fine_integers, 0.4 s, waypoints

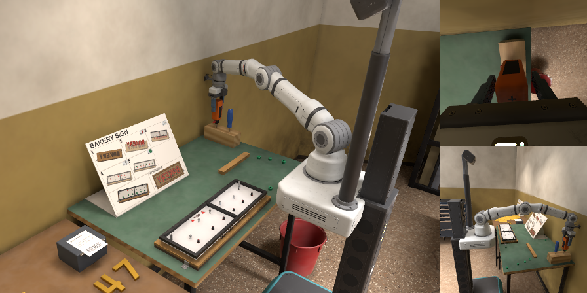R 766 -266 1002, 0 0 -100, 2 -100 0, 64. Base. Camera -340 1349 1762, 49 -74 -45, -82 -58 6
76602,-26584,100164,31390,363,18,6355,0,0,0

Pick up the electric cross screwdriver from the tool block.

76565,-26569,98512,31387,364,34,6355,-7,6,-1
